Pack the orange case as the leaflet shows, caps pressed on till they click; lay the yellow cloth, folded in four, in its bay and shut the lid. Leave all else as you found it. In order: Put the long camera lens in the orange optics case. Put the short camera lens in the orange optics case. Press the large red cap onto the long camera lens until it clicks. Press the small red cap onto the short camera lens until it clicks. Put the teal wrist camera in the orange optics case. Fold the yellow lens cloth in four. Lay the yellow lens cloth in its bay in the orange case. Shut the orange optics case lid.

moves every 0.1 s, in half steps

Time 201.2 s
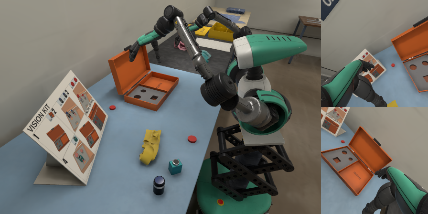C535 R545606571500600500401500514096t515488623i521606624m504606625r487607622l472604602e639594601 L490591471501600500599500486096t515512623i521394624m504394625r487393622l472396602e556590410

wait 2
Li501500500r500511501l500502501
Li502500500m501500500r500542494l502524507
Lm502500500r502564467l506554496
Li502500500r503553448l507562468
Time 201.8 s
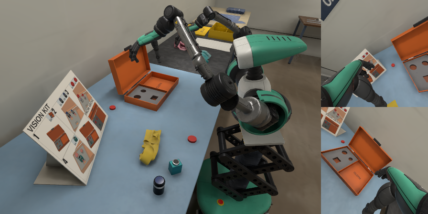C535 R545606571500600500401500514096t515488623i521606624m504606625r487607622l472604602e639594601 L490591471501600500599500486096t515512623i523395624m505394625r488435615l474421609e556590410

Lr502525452l504540454
Ll502514464
hold
Li500502501r500500497l501499494
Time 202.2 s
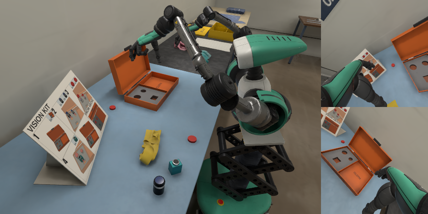C535 R545606571500600500401500514096t515488623i521606624m504606625r487607622l472604602e639594601 L490591471501600500599500486096t515512623i524395624m506394625r490460567l478462564e556590410

L503506484t500494501i500509501m500506500
L508518461500498500500t500489501i500514501m500512500
L511530437500494500500t500489501i500512500m500512500l500500499
L517538418500492500500t500488500i500510499m500512500
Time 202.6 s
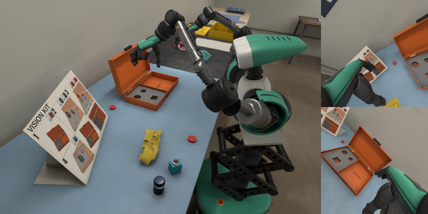C535 R545606571500600500401500514096t515488623i521606624m504606625r487607622l472604602e639594601 L492595464500600500599500488082t515503624i524408626m506404625r490460566l479461560e557593402

R501498499 L517542408500494500500t500494500i500504500m500505500
L519542407501494499500t500494500i500504500m500505500e533538415
L519542407501492499500m500501500e538536421
L519544407499492499500t500490500i500506500m500504500r500500499l501500498e539538430
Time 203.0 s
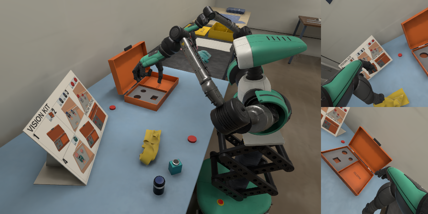C535 R545606571500600500401500514096t515488623i521606624m504606625r487607622l472604602e639594601 L495604444500600501600500493068t515495624i524413625m506411625r490460566l478461560e564601384

L517544406499494499500t500498500i500501500r500500501l501500500e543540434
L517544406499494499500t500493500i500503500m500504500r501500500l500500499e550536438
L519544407499492499500t500503500i500497500m500501500r500500501l500500501
L519544407499492499500i500498500
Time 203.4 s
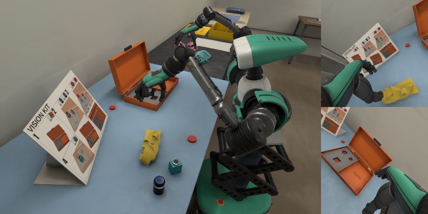C535 R545606571500600500401500514096t515488623i521606624m504606625r487607622l472604602e639594601 L499614424500600500600500498059t515489624i524416625m506414625r490460566l479461559e574610370

L519544407500492500500
L519544407500494500500
L519542407500494500500
L519542407499492499500
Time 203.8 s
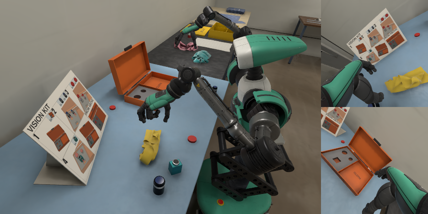C535 R545606571500600500401500514096t515488623i521606624m504606625r487607622l472604602e639594601 L503624404500600500600500503064t515493624i524414625m506414625r490460566l479461560e587619361

L517544406499492499500
L517544408500492500500
L517546408500492500500
L517548408500494500500
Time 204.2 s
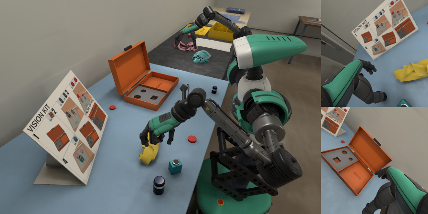C535 R545606571500600500401500514096t515488623i521606624m504606625r487607622l472604602e639594601 L507633384500600500600500509064t515493624i524414625m506414625r490460566l479461560e600625356

L516558415500494500500
L514570427500494500500
L511570448e541522493
L507560474499498499500
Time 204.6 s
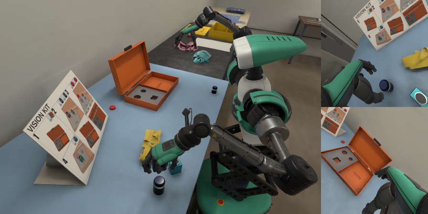C535 R545606571500600500401500514096t515488623i521606624m504606625r487607622l472604602e639594601 L510646369500600501599500513064t515493624i524414625m506414625r490460566l479461560e611630354

L502538491
L500516500
hold
hold
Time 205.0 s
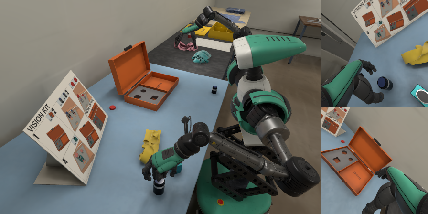C535 R545606571500600500401500514096t515488623i521606624m504606625r487607622l472604602e639594601 L510653367500600500599500513064t515493624i524414625m506414625r490460566l479461560e613631354

L500504500t500499500i500501500m501501500
L499530504t500495500i500505500m501505500
L499556507500498503500m500505500
L497556506t500495500i500505500m500505500
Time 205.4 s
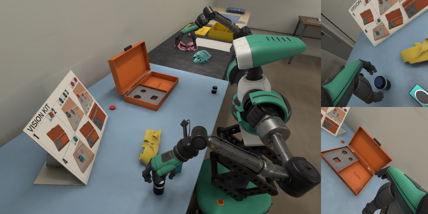C535 R545606571500600500401500514096t515488623i521606624m504606625r487607622l472604602e639594601 L510659368500600500599500514057t515489624i524418625m507417625r490460566l479461560e615631354

L499540504t500496500i500505500m500505500
L500520503500500500500t500496500i500505500m500505500
L501508501t500496500i500505500m500505500
Lt500496500i500505500m500505500
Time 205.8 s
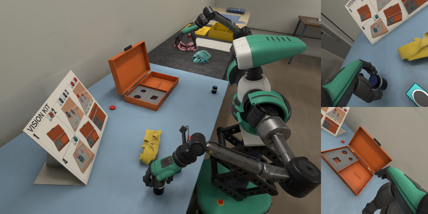C535 R545606571500600500401500514096t515488623i521606624m504606625r487607622l472604602e639594601 L510664369499600500599501514047t515485624i524423625m506423625r490460566l479461560e616632354

Lt500496500i500505500m500505500
Lt500496500i500505500m500505500
Lt500496500i500505500m500501500
Lt500496500i500505500m500499500
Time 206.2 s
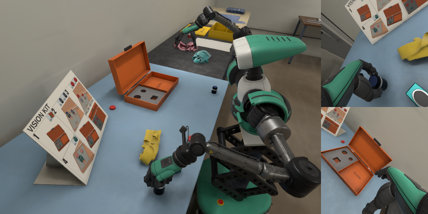C535 R545606571500600500401500514096t515488623i521606624m504606625r487607622l472604602e639594601 L510664369499600500599501514038t515481625i524429626m506427626r490460566l479461560e616632354

Lt500495499i500503499m500504499l500500499
Lt501482496i499508498m500510497r500500497l500500497
Lt501481496i499509498m500511497l501500497
Lt502478495i498510498m499510497r500500497
Lt502477494i498511497m499511496r500500497l501499497
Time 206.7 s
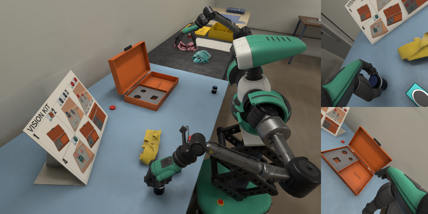C535 R545606571500600500401500514096t515488623i521606624m504606625r487607622l472604602e639594601 L510664369499600500599501514035t515479624i524430625m506429625r490460563l479461557e616632354

L500494500t502474493i498514497m499513496
L500470500t502474493m500514496r500500497
L500442503r500500497l500500498
L497420519500502500500t502472492i498514496l500500498
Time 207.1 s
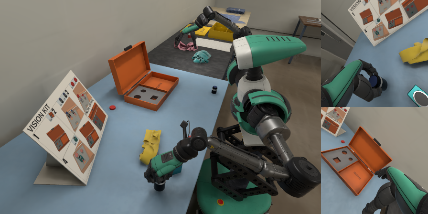C535 R545606571500600500401500514096t515488623i521606624m504606625r487607622l472604602e639594601 L510657369499600500599501514034t515479624i524431626m506430625r490460560l479460554e615631354

L491412540500506500500t502470491i498515496m500515495r500499497l500500498
L484436572500510500500t503467489i498516495m500516494l500499498
L479468596500512500500t503465488i498517494
L476490608500514500500r500499499
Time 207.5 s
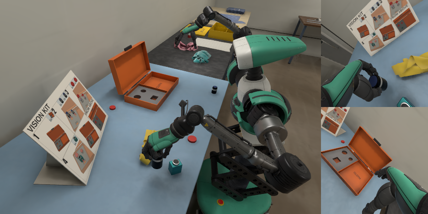C535 R545606571500600500401500514096t515488623i521606624m504606625r487607622l472604602e639594601 L507646383499600500600501508034t515479624i524431625m506429625r490459557l478459552e605628355

L475496609500516500500i498517495m499517494l500499499
L475498609500516500500e439482515
L475498609500516500500t503466488r499499499e436478518
L476498610500514500500e436474523
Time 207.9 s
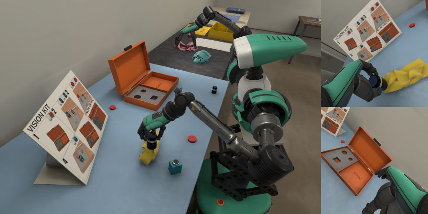C535 R545606571500600500401500514096t515488623i521606624m504606625r487607622l472604602e640594601 L501645409500600500600500494033t515478624i525431625m505429626r490458556l478458551e592624358

L478498609500514500500e434476529
L478498609501516501500e432478534
L475500609501516501500e431478541
L475496609500514500500
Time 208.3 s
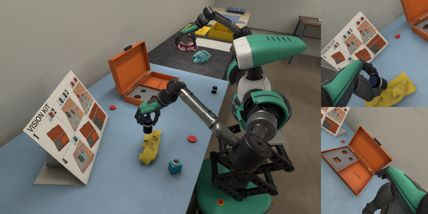C535 R545606571500600500401500514096t515488623i521606624m504606625r487607622l472604602e639594601 L495646432500600500599500484033t515478624i525431625m505429626r489458556l478458551e577619366

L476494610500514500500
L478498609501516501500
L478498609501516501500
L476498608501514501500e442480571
